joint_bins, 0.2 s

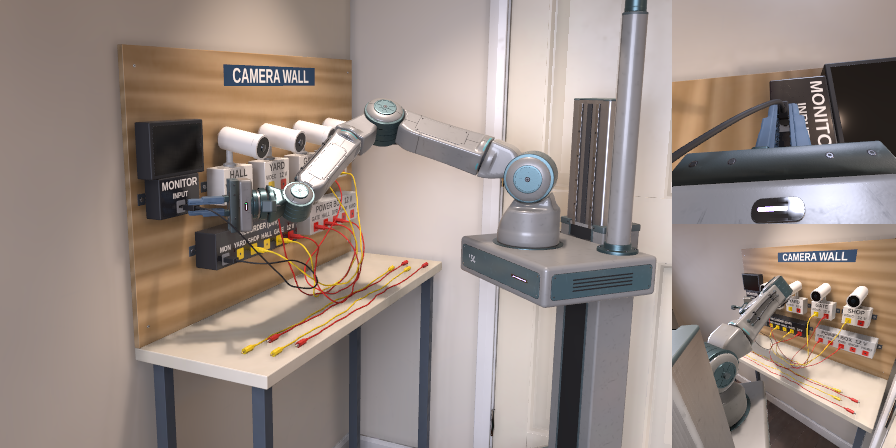R joints 43 68 58 91 -8 -47 43, 842 -76 290, 100 -5 0, 0 -1 100, 11. Torso joints 539. Base. Camera 1076 1418 542, -34 -92 -19, -94 35 0

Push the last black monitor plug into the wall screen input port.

128 129 128 125 127 131 129 0 128 128 128 128
